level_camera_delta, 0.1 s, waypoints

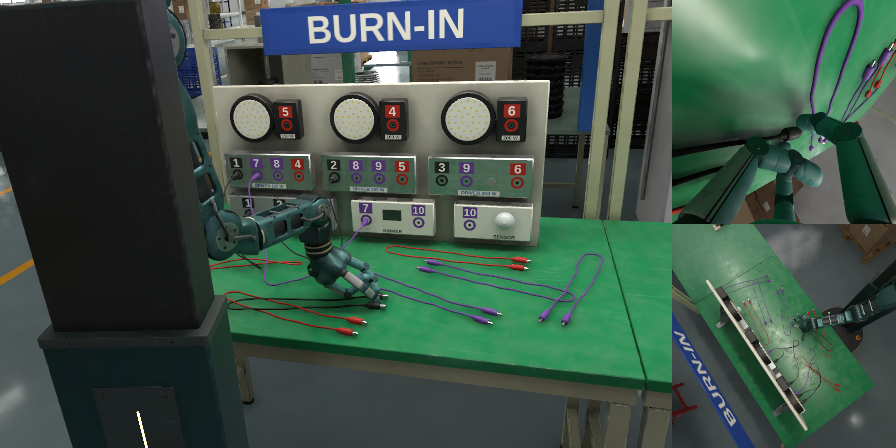R 31 669 1168, 71 71 -5, 70 -71 -4, 37, tips 0 30 106, 22 13 153, -22 13 153. Base. Camera 676, -3 39 92, 100 7 0

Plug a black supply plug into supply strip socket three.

R500500500500501500491t500500500i491495500m509495500 B500500500
